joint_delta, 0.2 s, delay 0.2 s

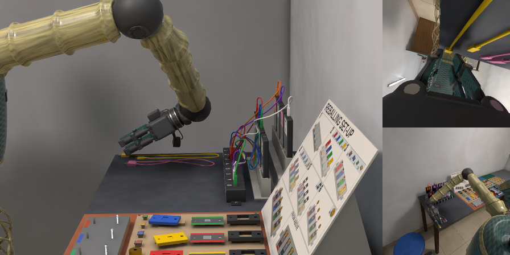R joints 109 29 43 102 -17 -81 51, 536 -75 38, -85 25 -47, -28 -96 0, 25. Torso joints 564. Base. Camera 284 -1889 521, 23 94 -23, 97 -24 -3

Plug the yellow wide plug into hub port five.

R494498497497498503496489 B500500500
